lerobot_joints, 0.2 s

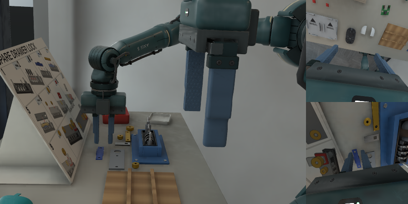R joints 90 26 -107 65 -82 75 -52, 575 -178 29, -1 1 -100, -100 0 1, 24. L joints -30 128 35 99 121 -84 28, 438 342 253, 0 0 -100, 0 -100 0, 110. Torso joints 345. Base. Camera 521 709 360, -8 -97 -25, -100 7 5
{"right_j1.pos": 90.1, "right_j2.pos": 25.6, "right_j3.pos": -106.9, "right_j4.pos": 65.4, "right_j5.pos": -82.3, "right_j6.pos": 74.7, "right_j7.pos": -51.5, "right_grip.pos": 22, "left_j1.pos": -30.5, "left_j2.pos": 127.7, "left_j3.pos": 34.8, "left_j4.pos": 98.7, "left_j5.pos": 121.3, "left_j6.pos": -83.9, "left_j7.pos": 27.9, "left_grip.pos": 100, "t1.pos": 344.6, "forward.pos": 0.0, "left.pos": 0.0, "turn_left.pos": 0.0}

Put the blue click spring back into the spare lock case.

{"right_j1.pos": 89.7, "right_j2.pos": 23.1, "right_j3.pos": -106.6, "right_j4.pos": 63.6, "right_j5.pos": -82.2, "right_j6.pos": 75.0, "right_j7.pos": -50.7, "right_grip.pos": 22, "left_j1.pos": -30.5, "left_j2.pos": 127.7, "left_j3.pos": 34.8, "left_j4.pos": 98.7, "left_j5.pos": 121.3, "left_j6.pos": -83.9, "left_j7.pos": 27.9, "left_grip.pos": 100, "t1.pos": 344.6, "forward.pos": -0.2, "left.pos": -0.1, "turn_left.pos": 0.0}
